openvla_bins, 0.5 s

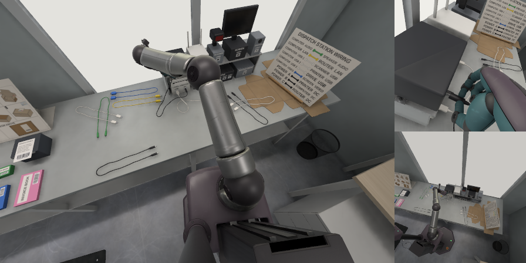R -151 -323 828, -10 22 97, 95 -28 16, 1, tips 18 35 106, 19 56 108, 7 45 62, -10 43 56, -22 42 51. Base. Head -6 61. Camera 753, 0 -49 -87

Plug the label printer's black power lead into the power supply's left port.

128 128 128 128 128 128 0 128 134 125 129 124 125 128 128 128 128 128 128 128 128 128 128 128 128 128 128
